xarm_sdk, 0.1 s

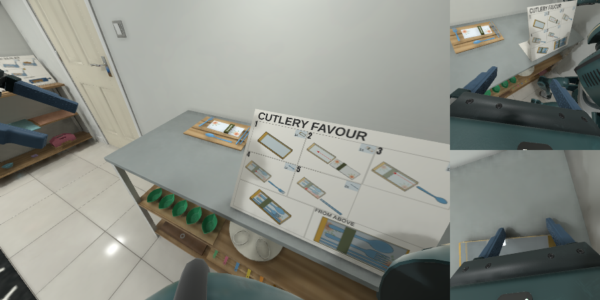R 336 -758 22, 43 -31 -85, -60 -80 -1, 84. L 376 219 320, 18 -78 -60, -98 -21 -2, 110. Base. Head -9 37. Camera 115 -14 424, 79 -13 -60, -16 -99 0
right.set_servo_cartesian([335.6, -758.1, 21.5, -179.6, -31.8, -36.9])
right.set_gripper_position(651)
left.set_servo_cartesian([375.9, 219.5, 319.6, -177.9, -53.0, -79.4])
left.set_gripper_position(850)
base.move(0.0, 0.0, 0.0)
head.move(-9.3, 37.1)

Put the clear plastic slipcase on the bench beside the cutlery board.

right.set_servo_cartesian([314.1, -750.9, 20.9, -179.9, -28.0, -36.2])
base.move(-0.1, -0.1, 0.0)
